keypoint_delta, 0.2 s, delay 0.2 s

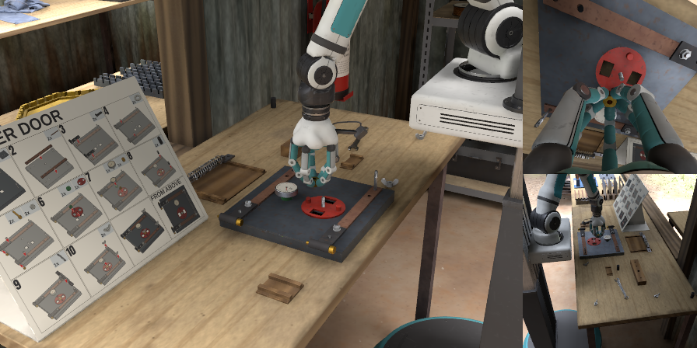R 102 615 1219, -1 100 0, -91 -1 -42, 17, tips 0 -16 146, 15 -5 146, 9 13 146, -10 14 146, -15 -5 146. Base. Camera 704, -1 44 90, 100 3 0

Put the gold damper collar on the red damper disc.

R519510476486500493515500504t500506497i492504495m496493496r504493496l509503495
